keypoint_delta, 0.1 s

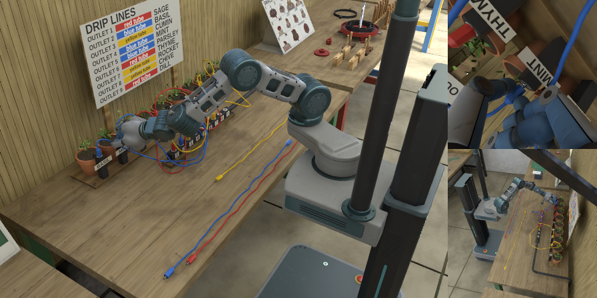R -364 795 1185, -72 50 48, -52 6 -85, 3, tips 0 -25 162, -17 0 123, 0 -3 145, 23 0 94. Base. Camera 916, -1 58 82, 100 1 0

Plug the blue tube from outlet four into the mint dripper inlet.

R504512496492488500497488508t500520491i494500490m500488490r501500505 B500500500
